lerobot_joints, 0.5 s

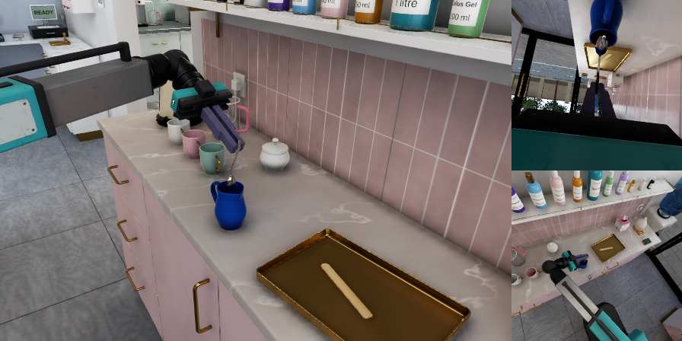R joints -20 93 210 -63 -103 -87, 762 8 1090, 10 -89 -45, 99 11 0, 8. Torso joints 653. Camera 386 -646 1413, 49 75 -45, 84 -54 1
{"j1.pos": -19.7, "j2.pos": 93.0, "j3.pos": 209.8, "j4.pos": -63.0, "j5.pos": -103.5, "j6.pos": -86.5, "grip.pos": 6, "t1.pos": 653.3}

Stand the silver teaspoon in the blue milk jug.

{"j1.pos": -19.7, "j2.pos": 87.1, "j3.pos": 209.4, "j4.pos": -61.8, "j5.pos": -100.7, "j6.pos": -81.2, "grip.pos": 0, "t1.pos": 653.5}
